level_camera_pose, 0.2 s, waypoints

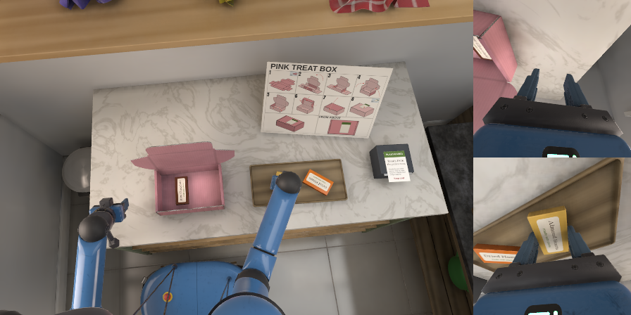R 163 1267 305, 4 98 20, -98 0 20, 57. L -408 1177 220, -5 88 47, -100 0 -10, 50. Base. Camera 1292, 0 95 31, 100 0 0
R541817326504598520402500520057 L398794305495588547400500490050 B500500500

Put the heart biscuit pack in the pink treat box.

R541809326504598521402500520054 L398794305496588547400500491050
